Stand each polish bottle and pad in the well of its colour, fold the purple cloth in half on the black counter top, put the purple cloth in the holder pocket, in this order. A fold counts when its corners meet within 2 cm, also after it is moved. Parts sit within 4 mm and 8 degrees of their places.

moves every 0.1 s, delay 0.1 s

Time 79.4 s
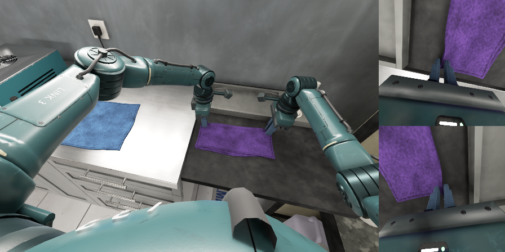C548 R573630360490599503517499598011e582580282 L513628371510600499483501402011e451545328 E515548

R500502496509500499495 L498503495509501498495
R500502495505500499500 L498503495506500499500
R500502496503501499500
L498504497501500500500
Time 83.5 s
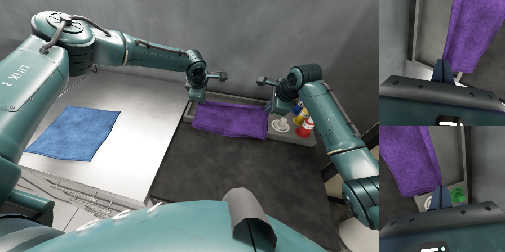C548 R570612374499591541521461590003e584581280 L510611388519592535480539410003e442532329 E515548

hold
hold
hold
R499502510505501499500 L499502512505501499500
R498504522509502498500 L499504525510502498500
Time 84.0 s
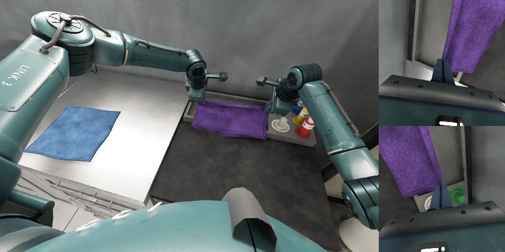C548 R570612374499591541521461590003e584581280 L510611388519592535480539410003e442532329 E515548

R500512531509502497500 L501512534510502498500
R504519535507501498500 L504519538507502498500
R505523528504501499500 L506522530504501499500
R504521518 L505521519
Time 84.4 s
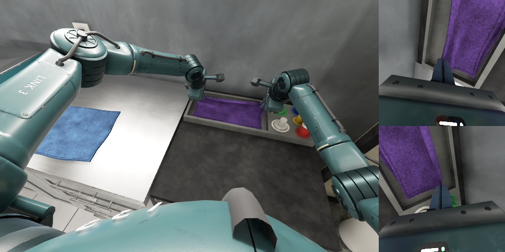C548 R570616384502587550521451584003e579579284 L510614399522587545478549416003e447541329 E515548

R503517511 L503517511
R502513507 L501512507
R501507503 L501507504501500500500
hold
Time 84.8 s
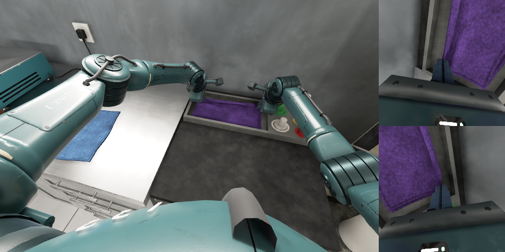C548 R572625392503585552522449583003e574575288 L512624407523586546478551417003e455550327 E515548

L500500500
R500500500
hold
R500500501500500500510 L500500500500500499510
